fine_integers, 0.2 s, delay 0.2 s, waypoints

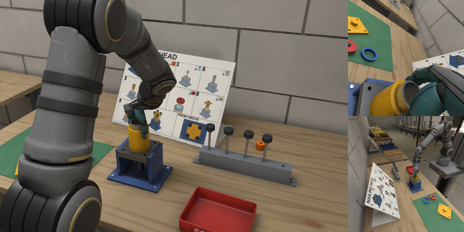R 495 110 154, 0 0 -100, 62 78 0, 51, tips 12 7 104, 20 71 105, 5 70 105. Base. Camera -174 -268 605, 82 33 -47, 38 -92 0
49508,10959,15444,10332,29663,26,5077,1229,722,10446,2005,7079,10535,546,7039,10510,0,0,0

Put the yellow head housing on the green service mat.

49546,11002,18530,10283,29689,-4,3577,1433,2973,10140,1899,5784,10432,546,6009,10318,-1,0,0
